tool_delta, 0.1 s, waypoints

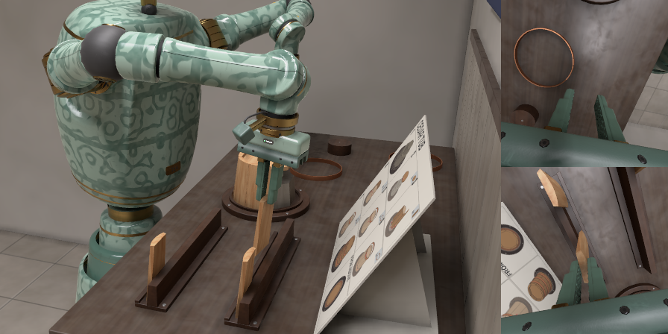R 36 414 937, -9 99 4, -88 -10 46, 11. L 95 428 1523, -1 100 0, -96 -1 28, 30. Base. Camera 586, 1 36 93, 100 -2 0

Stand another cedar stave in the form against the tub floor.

R420524460501494555498 L500500500 B500500501
